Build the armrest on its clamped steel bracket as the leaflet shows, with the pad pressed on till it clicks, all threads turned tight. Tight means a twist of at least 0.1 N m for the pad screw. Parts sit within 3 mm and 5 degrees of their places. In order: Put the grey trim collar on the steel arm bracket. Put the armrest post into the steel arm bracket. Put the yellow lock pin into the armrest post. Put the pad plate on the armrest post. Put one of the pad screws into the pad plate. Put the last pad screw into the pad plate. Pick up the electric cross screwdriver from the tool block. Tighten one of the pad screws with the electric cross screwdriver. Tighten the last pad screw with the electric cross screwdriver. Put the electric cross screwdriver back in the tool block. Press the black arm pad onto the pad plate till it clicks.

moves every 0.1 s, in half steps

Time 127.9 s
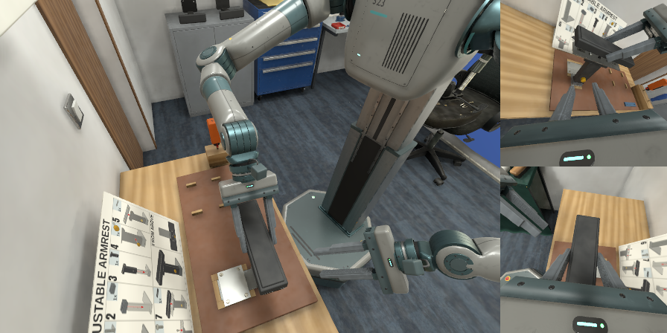C548 R504642310516581444404500472064e473584432 L540650304420558516474443577043e667574272

R514518486
hold
hold
hold
hold
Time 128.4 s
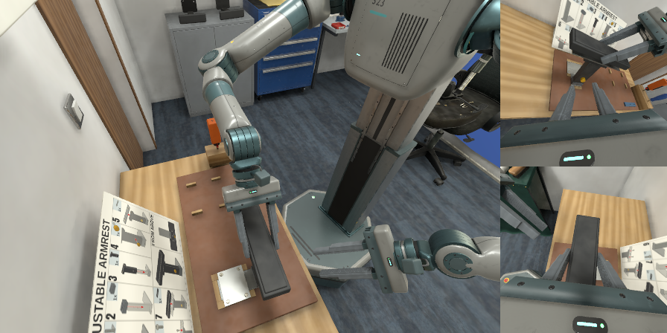C548 R505644308516581443404499472064e475586430 L539650304420558516474443578043e667574272

R503500503
R504504505
R504510505499502498500
R502514506
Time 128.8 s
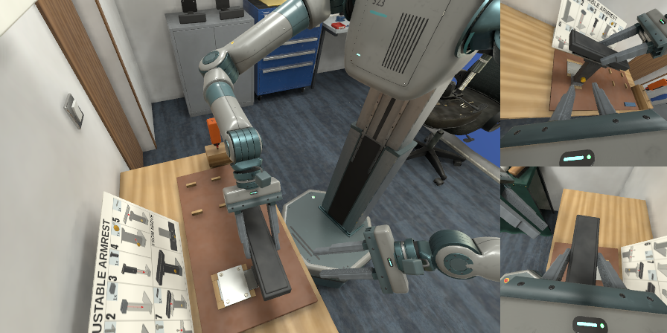C548 R506645308516581443404500472064e475586430 L539650304420558516474443578043e667574272

R501516504
R501516504500500500500
R501518504
R501518504
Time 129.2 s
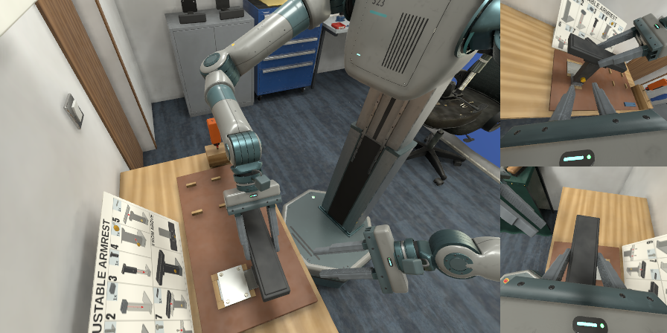C548 R505648309516581443404500473064e476588430 L539650304420558516474443578043e667574272

R501522504
R501526504
R501528502
hold
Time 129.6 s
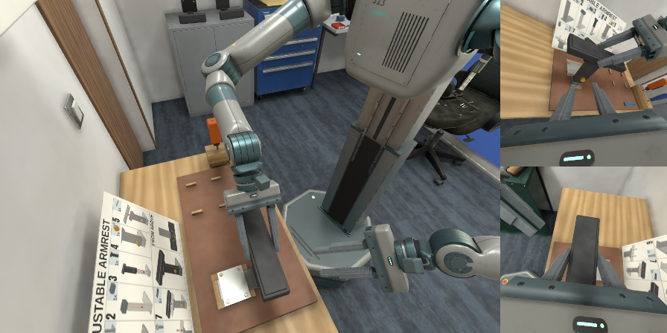C548 R505648309516580443404500472064e476589430 L540650304420558516474443578043e667574272

R501518504
R501510504
R501500504
R501492504
